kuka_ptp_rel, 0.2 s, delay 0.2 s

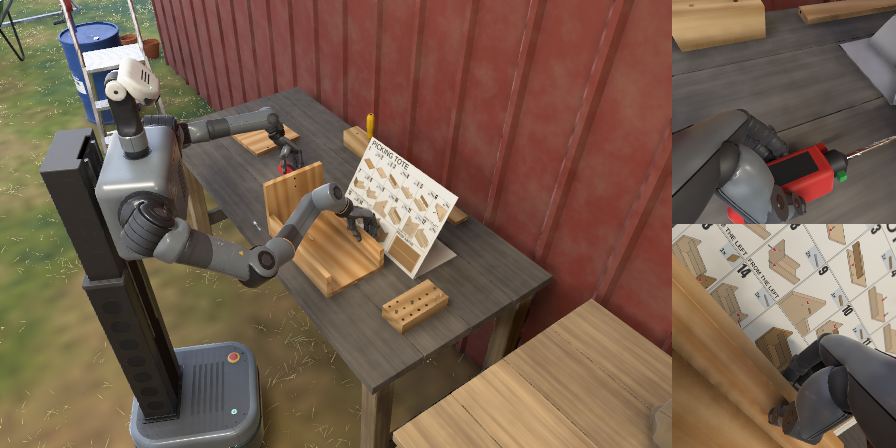R joints 51 7 -60 68 12 -66 39, 648 85 856, 12 -23 -96, 90 44 1, 11, tips 17 33 123, 25 61 125, 6 61 124, -14 61 121. L joints -8 56 12 86 80 -71 22, 449 518 837, -15 -63 -77, -85 -32 43, 35, tips 17 -19 124, 26 -71 124, 6 -71 125, -15 -71 121. Torso joints 681. Base. Camera 384 -1204 2048, 10 75 -66, 99 -15 -1

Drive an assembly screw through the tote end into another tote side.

R: GRIP(0.0)
L: PTP_REL {A1 0.20, A2 -0.23, A3 -0.46, A4 0.68, A5 -0.51, A6 0.20, A7 0.88}
L: GRIP(19.8)
